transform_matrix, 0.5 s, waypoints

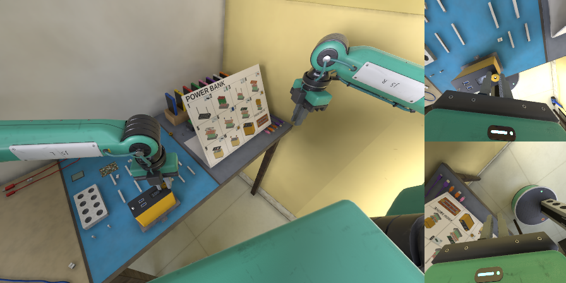R 437 -438 212, 0 0 -100, -99 14 0, 11. L 407 30 110, 0 0 -100, -20 -98 0, 18. Base. Camera 130 -28 559, 65 -23 -73, -33 -94 0
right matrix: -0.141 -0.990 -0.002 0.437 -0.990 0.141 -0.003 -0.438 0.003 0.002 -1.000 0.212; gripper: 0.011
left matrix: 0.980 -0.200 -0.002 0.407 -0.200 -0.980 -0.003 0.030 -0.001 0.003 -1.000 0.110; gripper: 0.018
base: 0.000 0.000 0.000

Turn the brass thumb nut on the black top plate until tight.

left matrix: 0.285 -0.958 -0.004 0.407 -0.959 -0.285 0.002 0.029 -0.003 0.004 -1.000 0.110; gripper: 0.000
